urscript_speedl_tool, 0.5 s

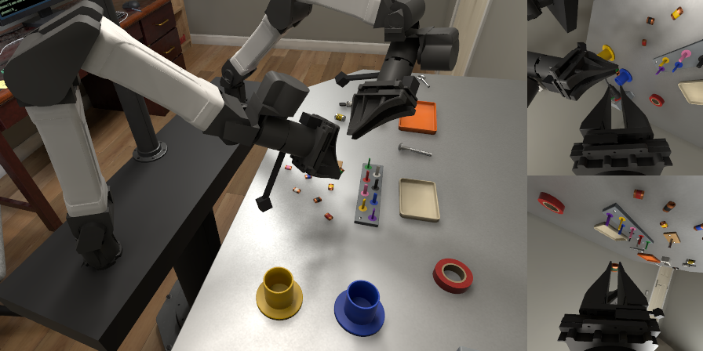R 108 458 512, 83 52 22, -38 22 90, 12. L 154 403 573, -40 59 -70, 62 74 26, 17. Camera 1389, -4 66 75, 100 6 0

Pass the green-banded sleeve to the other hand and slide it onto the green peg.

speedl(in_tool([-0.025, 0.012, -0.025, -0.10, -0.21, -0.23]), a=5) # right
rq_move(225) # right
speedl(in_tool([-0.009, -0.003, 0.016, 0.00, 0.00, 0.01]), a=5) # left
rq_move(199) # left
